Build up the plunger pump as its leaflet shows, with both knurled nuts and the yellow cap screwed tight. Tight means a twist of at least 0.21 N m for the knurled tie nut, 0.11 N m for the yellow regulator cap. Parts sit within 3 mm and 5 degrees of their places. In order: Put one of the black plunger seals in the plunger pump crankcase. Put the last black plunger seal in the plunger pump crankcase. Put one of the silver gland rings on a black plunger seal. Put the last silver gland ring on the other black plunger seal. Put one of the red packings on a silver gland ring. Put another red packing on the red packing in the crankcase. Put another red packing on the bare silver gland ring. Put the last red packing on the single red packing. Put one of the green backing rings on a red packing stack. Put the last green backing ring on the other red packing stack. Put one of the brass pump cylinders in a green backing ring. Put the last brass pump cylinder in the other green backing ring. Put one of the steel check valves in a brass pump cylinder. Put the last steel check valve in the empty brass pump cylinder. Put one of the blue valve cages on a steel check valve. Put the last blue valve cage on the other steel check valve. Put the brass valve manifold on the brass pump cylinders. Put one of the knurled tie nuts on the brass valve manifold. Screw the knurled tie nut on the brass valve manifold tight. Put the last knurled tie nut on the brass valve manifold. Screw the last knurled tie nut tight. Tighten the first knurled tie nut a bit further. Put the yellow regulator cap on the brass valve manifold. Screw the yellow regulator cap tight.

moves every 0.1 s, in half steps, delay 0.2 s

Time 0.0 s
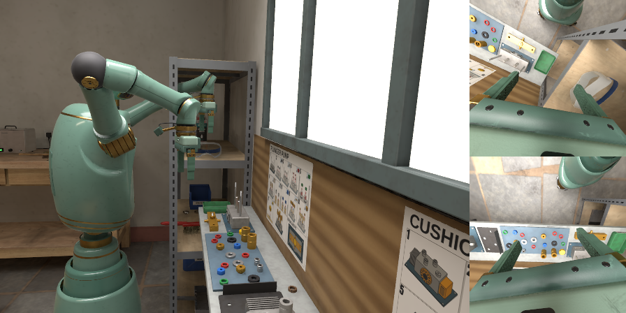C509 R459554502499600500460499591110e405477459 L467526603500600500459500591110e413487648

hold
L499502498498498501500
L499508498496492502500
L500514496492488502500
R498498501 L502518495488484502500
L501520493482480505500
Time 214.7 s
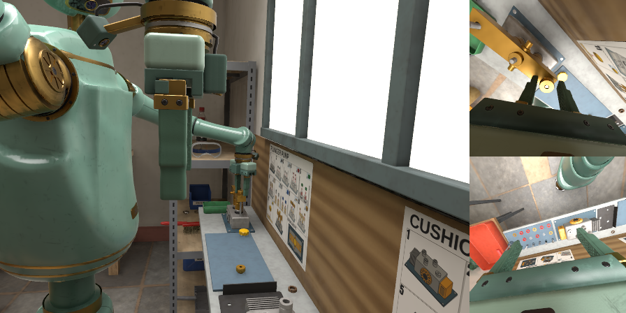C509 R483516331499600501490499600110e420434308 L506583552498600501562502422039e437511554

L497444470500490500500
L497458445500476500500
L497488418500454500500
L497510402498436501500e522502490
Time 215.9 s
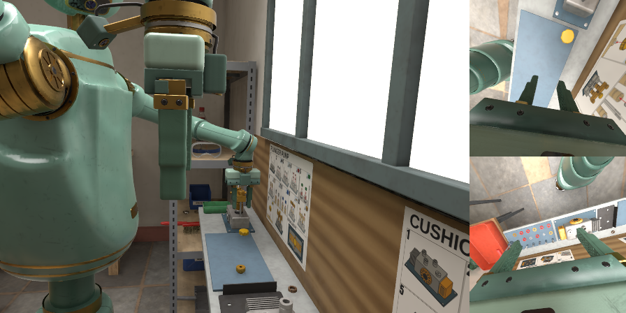C509 R483516331499600501490499600110e420434308 L505585504499600501593501538039e449515546

L500542411500416500500
L500544411500416500500
L497546411499420498500
L497550415499432498500
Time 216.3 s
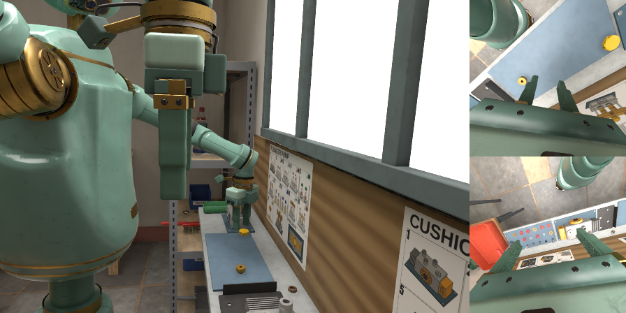C509 R483516331499600500490499600110e420434308 L505595484498600501552500585039e458522535

L498554421499452498500
L498552442500472500500
L500542470498488501500
L500528491497496499500
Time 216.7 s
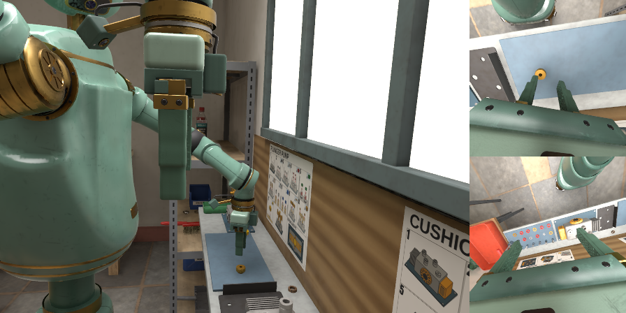C509 R483516331499600500490499600110e420434308 L504605469498600501518499598039e463529525

L500512500
hold
hold
hold
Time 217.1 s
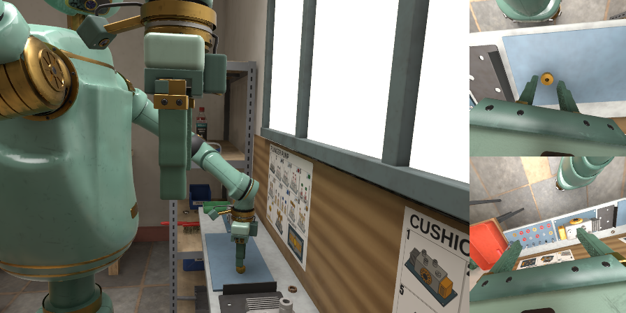C509 R483516331499600501490499600110e420434308 L505610467499600500515500599039e463532520

hold
L502512499
L501526497
L501530497
L501526497
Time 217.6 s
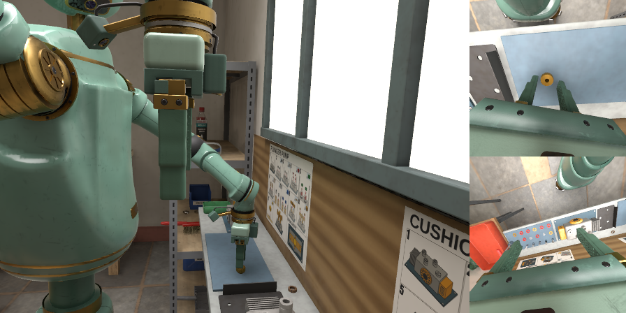C509 R483516331499600501490499600110e420434308 L505612467498600500515500599039e463533520

L499516498
hold
hold
hold
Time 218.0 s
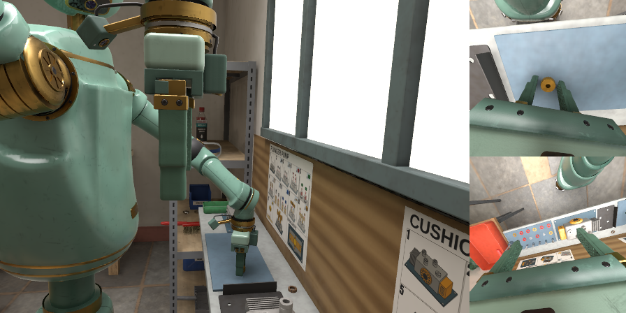C509 R483516331499600501490499600110e420434308 L505617466499600500515500599039e462536518

hold
L500498500500500500461
hold
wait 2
L500488504
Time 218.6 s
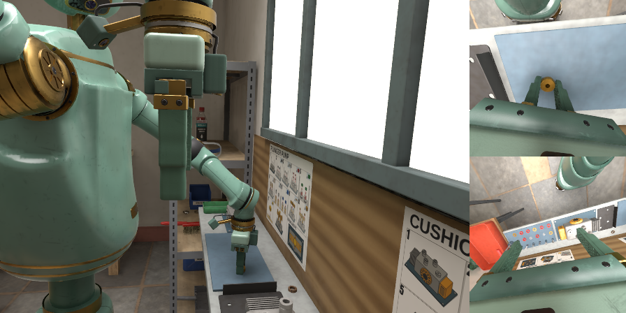C509 R483516331499600501490499600110e420434308 L505617466499600500515500599026e462536518

L499468510
L495452532502494499500
L490444562500486500500
L488442584500472500500
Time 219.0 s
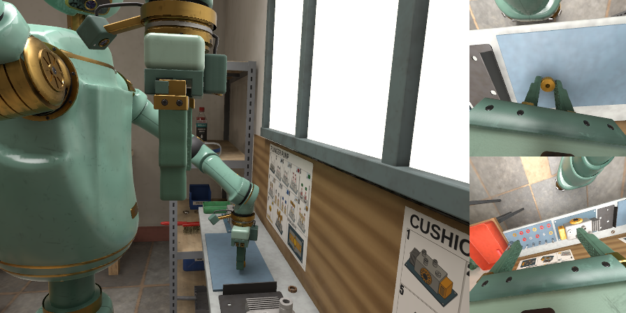C509 R484517331499600501490499600110e420434308 L505612468499600500515500599026e462534520

L485446594501458502500
L482452598501446502500
L483454600501436502500
L482456601501430502500
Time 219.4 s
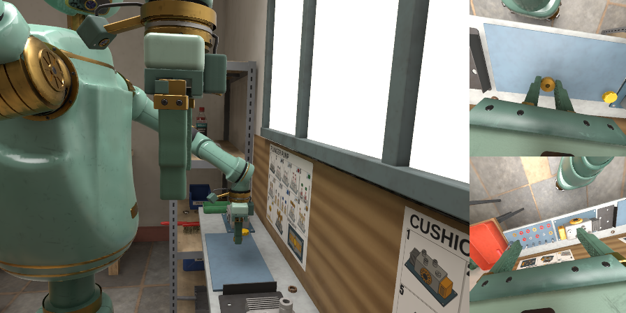C509 R483516331499600501490499600110e420434308 L502600486499600501490499599026e456526534

L482458601500430500500
L484460602500432500500
L486460601500430500500
L486460601501430502500
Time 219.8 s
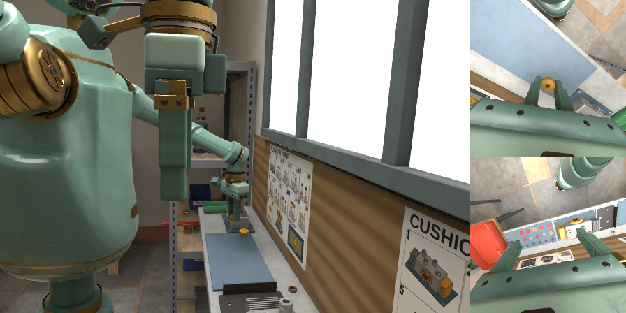C509 R483517331499600501490499600110e420434308 L498591508499600501442499581026e445517548

L487460602501432502500
L490460603500432500500
L492462602500432500500
L494464603500432500500
